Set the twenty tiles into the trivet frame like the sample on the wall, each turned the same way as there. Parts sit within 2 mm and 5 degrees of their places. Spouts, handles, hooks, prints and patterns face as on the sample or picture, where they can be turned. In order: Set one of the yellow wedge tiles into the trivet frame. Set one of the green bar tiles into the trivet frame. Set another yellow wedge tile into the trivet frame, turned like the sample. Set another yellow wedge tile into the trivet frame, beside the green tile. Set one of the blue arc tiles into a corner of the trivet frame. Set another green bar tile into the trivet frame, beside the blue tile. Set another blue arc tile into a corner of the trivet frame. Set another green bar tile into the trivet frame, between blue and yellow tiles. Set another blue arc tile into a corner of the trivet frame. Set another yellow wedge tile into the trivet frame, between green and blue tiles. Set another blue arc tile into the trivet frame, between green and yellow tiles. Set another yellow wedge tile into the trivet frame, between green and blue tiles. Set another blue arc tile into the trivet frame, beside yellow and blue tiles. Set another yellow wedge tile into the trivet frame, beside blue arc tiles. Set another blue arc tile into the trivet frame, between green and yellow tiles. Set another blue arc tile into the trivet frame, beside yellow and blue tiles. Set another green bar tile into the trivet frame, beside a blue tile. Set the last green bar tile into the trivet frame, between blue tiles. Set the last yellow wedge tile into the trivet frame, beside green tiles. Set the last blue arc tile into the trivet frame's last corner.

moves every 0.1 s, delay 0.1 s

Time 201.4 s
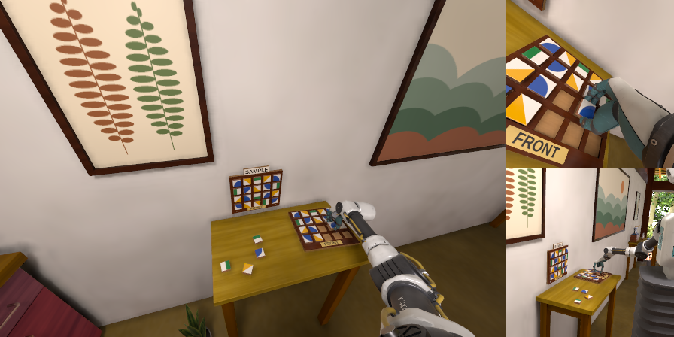C531 R601675398500600500485500599033t515523624i524571625m506571625r490542556l478542551e584608300

Rt501503500i500498500m500498500
R499498497t500499500i500501500m500501500r500499500
Rt499497500i500503500m500503500r500499500
Rm500503500
hold
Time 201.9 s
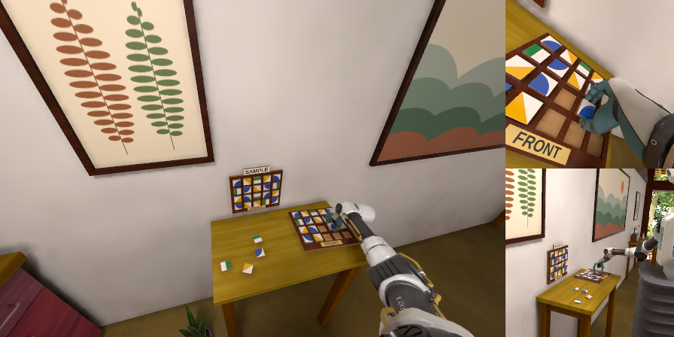C531 R602676398500600500485500599037t515521624i524573625m506573625r490542556l478542551e584608300

Ri500499500
Ri500499500m500502500
hold
R499493499m500502500
R499483499
R494477498500503500500t500498500i500502500m500503500
R484479495500509500500m500502500r500498502l500499501
